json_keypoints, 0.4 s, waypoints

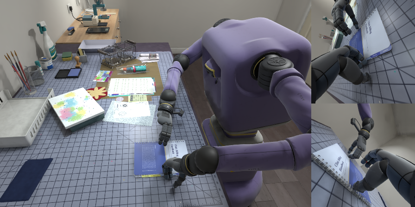R 514 311 44, 34 55 -76, 2 80 59, 58, tips 15 5 106, 26 79 107, 7 79 107. L 498 475 19, 26 21 -94, -47 88 7, 24, tips 17 -20 106, 26 -59 106, 7 -59 106. Camera 600 853 646, -8 -79 -61, -100 9 2
{"right": {"points": [473.1, 244.8, 135.2, 513.2, 280.0, 20.9, 514.7, 342.5, 67.1], "thumb": [15.3, 5.3, 105.7], "index": [26.3, 78.6, 106.6], "middle": [7.2, 78.6, 106.6]}, "left": {"points": [465.9, 448.8, 132.2, 487.4, 493.8, 20.9, 507.9, 455.2, 17.9], "thumb": [16.7, -19.5, 105.8], "index": [26.3, -59.0, 105.8], "middle": [7.2, -59.0, 105.8]}}

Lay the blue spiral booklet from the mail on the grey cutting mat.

{"right": {"points": [474.1, 219.4, 132.4, 513.5, 249.7, 15.4, 513.9, 318.7, 63.7], "thumb": [17.6, -1.4, 104.9], "index": [26.3, 78.7, 106.6], "middle": [7.2, 78.2, 106.2]}, "left": {"points": [467.7, 449.2, 138.6, 488.1, 495.9, 27.3, 510.6, 453.3, 24.1], "thumb": [16.8, -19.3, 105.8], "index": [26.3, -65.0, 107.8], "middle": [7.2, -61.9, 106.4]}}
